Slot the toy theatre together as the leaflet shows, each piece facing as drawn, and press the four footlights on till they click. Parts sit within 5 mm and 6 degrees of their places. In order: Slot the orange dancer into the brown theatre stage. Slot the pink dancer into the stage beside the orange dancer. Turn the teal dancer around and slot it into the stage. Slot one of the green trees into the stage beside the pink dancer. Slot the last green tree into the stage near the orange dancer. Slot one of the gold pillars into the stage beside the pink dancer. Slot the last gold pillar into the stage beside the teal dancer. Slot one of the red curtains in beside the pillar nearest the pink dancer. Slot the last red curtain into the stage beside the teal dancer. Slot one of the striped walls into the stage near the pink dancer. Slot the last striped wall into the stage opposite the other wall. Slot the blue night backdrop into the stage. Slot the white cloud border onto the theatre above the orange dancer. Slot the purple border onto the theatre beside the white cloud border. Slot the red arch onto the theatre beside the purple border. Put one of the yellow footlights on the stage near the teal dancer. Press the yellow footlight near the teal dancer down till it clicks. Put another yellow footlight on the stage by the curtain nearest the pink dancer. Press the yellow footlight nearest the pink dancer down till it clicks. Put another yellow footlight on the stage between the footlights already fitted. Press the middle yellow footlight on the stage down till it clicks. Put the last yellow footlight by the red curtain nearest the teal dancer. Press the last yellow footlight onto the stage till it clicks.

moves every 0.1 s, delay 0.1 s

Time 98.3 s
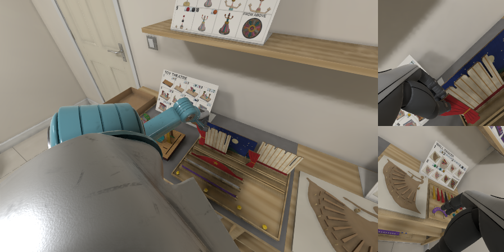C545 R620603202500600500587500550096t515488623i521606624m504606625e561605157 L516629377505600508447509416000t515459624i521446625m505446626e439600317 E560545

L500492500
hold
hold
hold
B499503500
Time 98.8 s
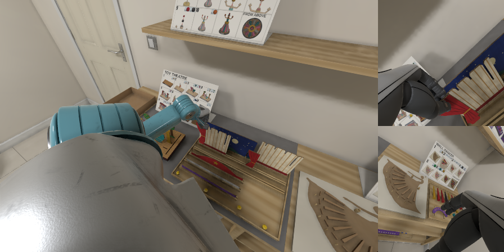C545 R620603202500600500587500550096t515488623i521606624m504606625e561605157 L516627377505600508447509416000t515459624i521446625m505446626e439599318 E560545

B496509498
B493518495
B489529493
B485538492
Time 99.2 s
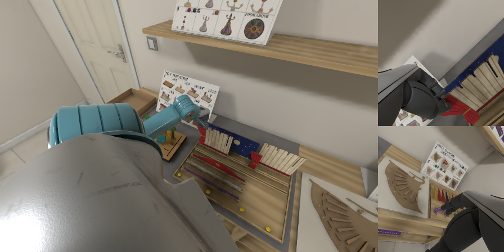C545 R620603202500600500587500550096t515488623i521606624m504606625e562605156 L516627377504600508447509416000t515459624i521446625m505446626e439599317 E560545

B482545490
B480550489
B479555488
B478559487
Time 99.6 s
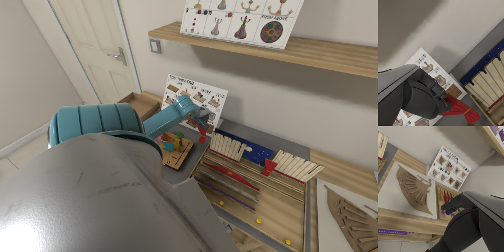C545 R620603202500600500587500550096t515488623i521606624m504606625e564605155 L516627377504600508447509416000t515459624i521446625m505446626e441599316 E560545

B477561486
B477560486
B477558486
B478555487
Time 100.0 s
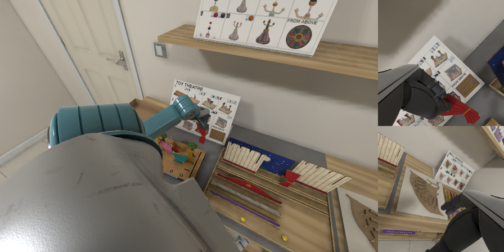C545 R620603202500600500587500550096t515488623i521606624m504606625e564605155 L516627377505600508447509416000t515459624i521446625m505446626e441599315 E560545

B481551488
B483545490
B485537492
Lt502482493m500508496 B489529494
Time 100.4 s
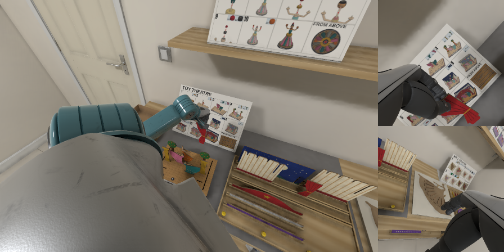C545 R620603202500600500587500550096t515488623i521606624m504606625e563605155 L516627377505600508447509416000t515459624i521446625m505446626e441599316 E560545

B492520495
B496510497
hold
hold
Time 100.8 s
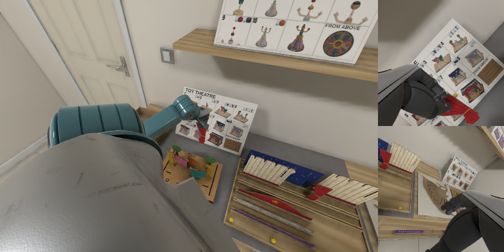C545 R620603202500600500587500550096t515488623i521606624m504606625e561605156 L516627377505600508447509416000t515459624i521446625m505446625e439599317 E560545

hold
hold
hold
hold
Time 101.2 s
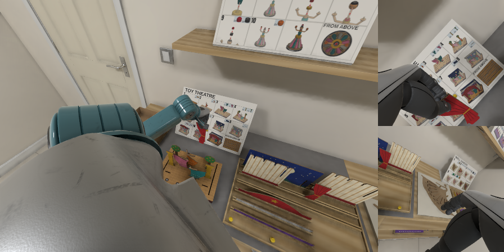C545 R620603202500600500587500550096t515488623i521606624m504606625e561605156 L516627377505600508447509416000t515459624i521446625m505446625e439599318 E560545

hold
L498498498500504500500
L495495497500509500500
L493493495500514500500
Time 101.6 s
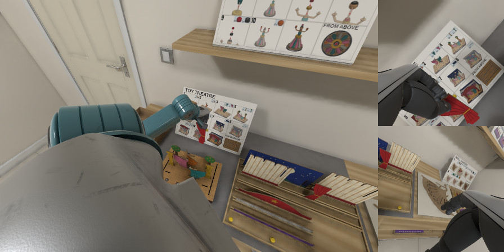C545 R620603202500600500587500550096t515488623i521606624m504606625e561605157 L515626376505600508443509418000t515459624i521446625m505446625e438598318 E560545

L492492493500517500500
L491491492500518500500
L491491493500518500500
L491491493500518500500
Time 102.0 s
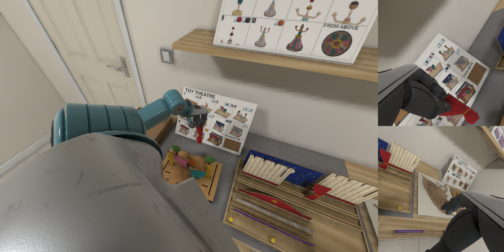C545 R620603202500600500587500550096t515488623i521606624m504606625e561605157 L512623373507600507425509435000t515459624i521446625m505446625e429592319 E560545

L491491493499518500500
L491491493499518500500
L491491493500518500500
L491491493500518500500
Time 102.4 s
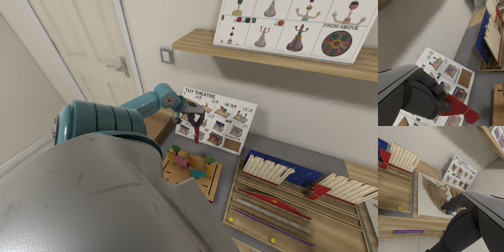C545 R620603202500600500587500550096t515488623i521606624m504606625e561605157 L508619370508600505410509457000t515459624i521446625m505446625e422584321 E560545

L491491493500518500500
L491491493500519501500
L492491493499519501500
L492491493499518500500
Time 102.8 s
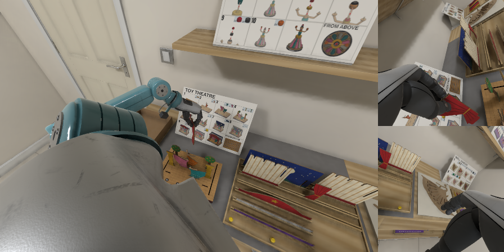C545 R620603202500600500587500550096t515488623i521606624m504606625e561605157 L504615367509600503402509484000t515459624i521446625m505446625e419578323 E560545

L491491493500518500500
L491491493500518500500
L491491493500518500500
L491493493500518500500
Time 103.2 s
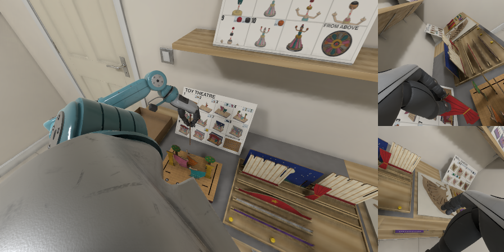C545 R620603202500600500587500550096t515488623i521606624m504606625e561605157 L500611364509600500401509511000t515459624i521446625m505446625e418575325 E560545

L492495493500519501500
L492497493500519501500
L491499493499518500500
L491500493499518500500
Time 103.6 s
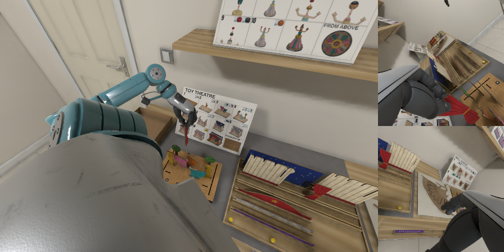C545 R620603202500600500587500550096t515488623i521606624m504606625e561605157 L496609361509600498408509538000t515459624i521446625m505446625e419573328 E560545

L491501493500518501500
L492501493500518501500
L492500493500518500500e503491509
L492500493500518500500
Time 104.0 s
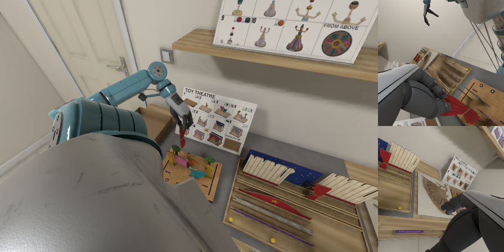C545 R620603202500600500587500550096t515488623i521606624m504606625e561605157 L493609357508600495422509562000t515459624i521446625m505446625e420571330 E560545

L491501493500518500500
L491501493500518500500
L492500493500518501500
L492500493500518501500
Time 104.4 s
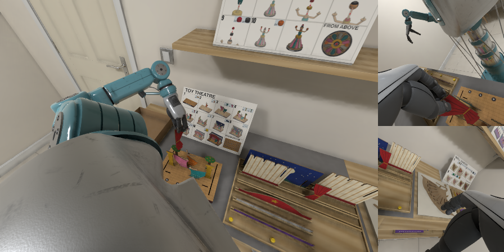C545 R620603202500600500587500550096t515488623i521606624m504606625e561605157 L489609354507600494441509581000t515459624i521446625m505446625e422568333 E560545

L492500493500518500500
L491501493500518500500
L491501493500519500500e503489508
L492501493500519500500e502485509
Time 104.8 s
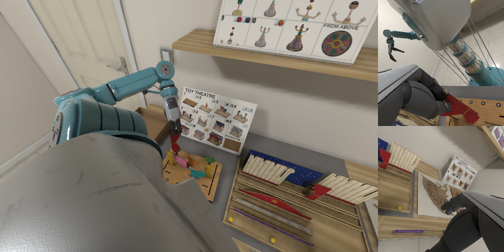C545 R620603202500600500587500550096t515488623i521606624m504606625e561605157 L485609351504600492466509594000t515459624i521446625m505446625e423566336 E560545

L492503492500518501500e502485508
L491511492500518501500e503488507
L491519493500518500500e503491506
L491526493500518500500
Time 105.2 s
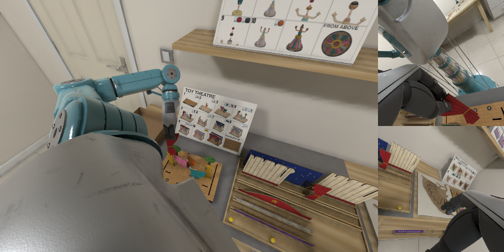C545 R620603202500600500587500550096t515488623i521606624m504606625e561605157 L481613348501600492493509599000t515459624i521446625m505446625e424560339 E560545

L492529493500518500500
L492530493500518500500
L492529493500518500500
L492529492500518500500
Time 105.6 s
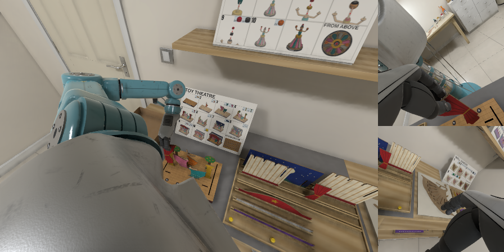C545 R620603202500600500587500550096t515488623i521606624m504606625e561605157 L477625345499600491520509598000t515459624i521446625m505446625e427557343 E560545

L493528493500516500500
L495525496500511500500
L497522499500505500500
L499513499500502500500
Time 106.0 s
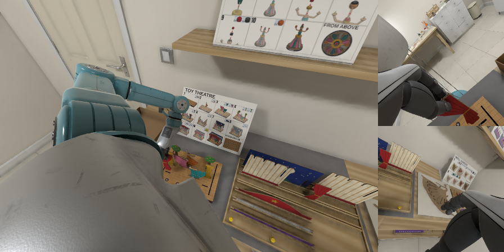C545 R620603202500600500587500550096t515488623i521606624m504606625e561605157 L474637342497600491540509591000t515459624i521446625m505446625e433555347 E560545

hold
hold
L500500500
L500501500
L498504502
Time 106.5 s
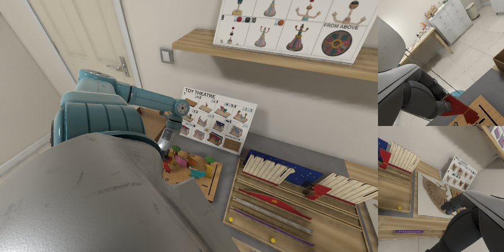C545 R620603202500600500587500550096t515488623i521606624m504606625e561605157 L474639342497600491541509591000t515459624i521446625m505446625e433558347 E560545

L497508504
L498510504
L499510502
L500510500
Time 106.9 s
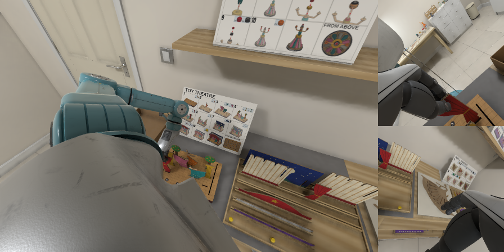C545 R620603202500600500587500550096t515488623i521606624m504606625e561605157 L473642343497600491540509591000t515459624i521446625m505446625e433561346 E560545

L500511500
L500513500501499499500
L500513500500498499500
L499508500
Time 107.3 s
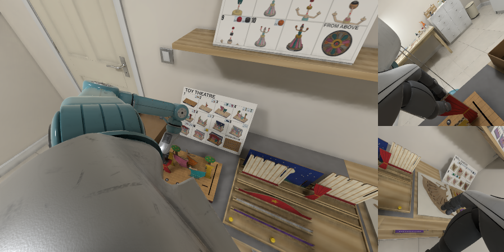C545 R620603202500600500587500550096t515488623i521606624m504606625e561605157 L474647344498600492540509591000t515459624i521446625m505446625e434566344 E560545

Lt502483493
L500502500
hold
Lt501487496i500509497m500505498
Lt500495499i500503499m500502499
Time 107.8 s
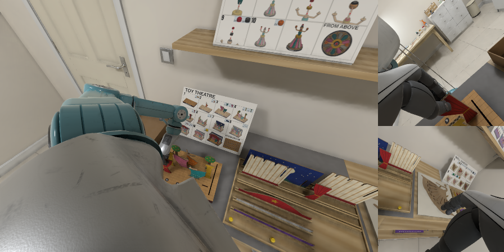C545 R620603202500600500587500550096t515488623i521606624m504606625e561605157 L473648344498600491539509592000t515460624i521446625m505446625e434567344 E560545

L500503500t500501500i500499500m500499500
Li499498500
L500501499t500501500i500498500m500498500
Lt500502500i500498500m500497500
L500496500t500505500i500495500m500495500
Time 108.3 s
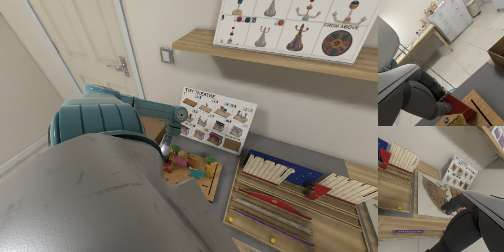C545 R620603202500600500587500550096t515488623i521606624m504606625e561605157 L473649343498600491539509592003t515462625i521443625m505444625e434567343 E560545

L500487500t500505500
L500477500i500497500
L499473501
L500476500
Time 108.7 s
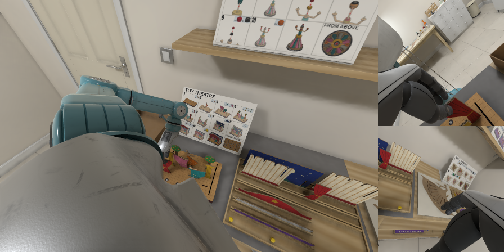C545 R620603202500600500587500550096t515488623i521606624m504606625e561605157 L473642344498600492539509592012t515467625i521439625m505440625e433562345 E560545

L500486500
L500495500
hold
hold
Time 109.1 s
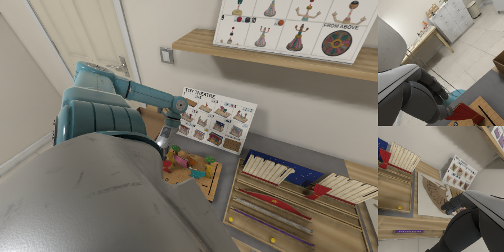C545 R620603202500600500587500550096t515488623i521606624m504606625e561605157 L473637344498600491539509592012t515467625i521439625m505440625e433554348 E560545

hold
hold
hold
B501498501
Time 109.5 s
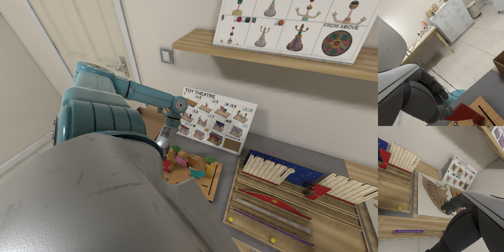C545 R620603202500600500587500550096t515488623i521606624m504606625e561605157 L473637344498600491539509592012t515467625i521439625m505440625e433554348 E560545

B503491503
B506482507
B510473511
B513465514
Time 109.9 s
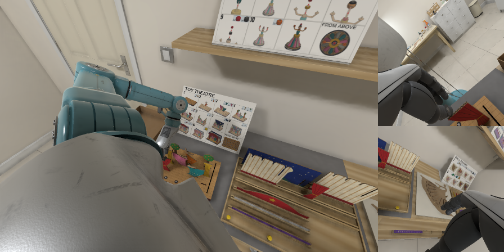C545 R620603202500600500587500550096t515488623i521606624m504606625e560605157 L474637343498600491539509592012t515467625i521439625m505440625e433554349 E560545

B516458517
B519452520
B521447522
B522443524
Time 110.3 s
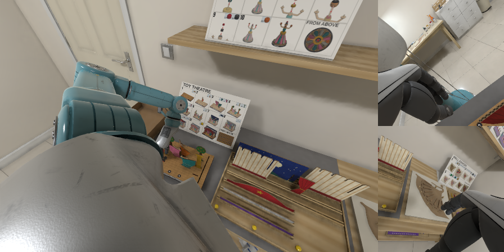C545 R620603202500600500587500550096t515488623i521606624m504606625e558605158 L474637344498600491539509592012t515467625i521439625m505440625e432554350 E560545

B523440525
B524439526
B524439526
B523440525
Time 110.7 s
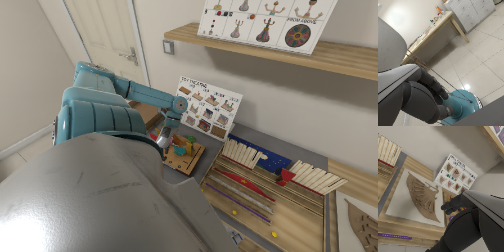C545 R620603202500600500587500550096t515488623i521606624m504606625e558605158 L473637344498600491539509592012t515467625i521439625m505440625e431554351 E560545

B522442523
B520446522
B519451520
B517457518
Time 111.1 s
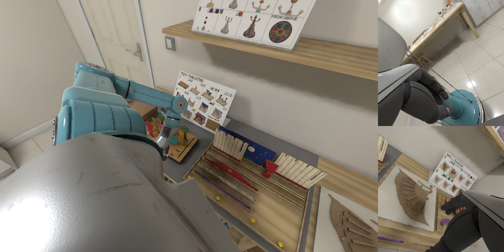C545 R620603202500600500587500550096t515488623i521606624m504606625e558605158 L473637344498600491539509592012t515467625i521439625m505440625e431554350 E560545

B513465515
B510473512
B507481508
B504489504
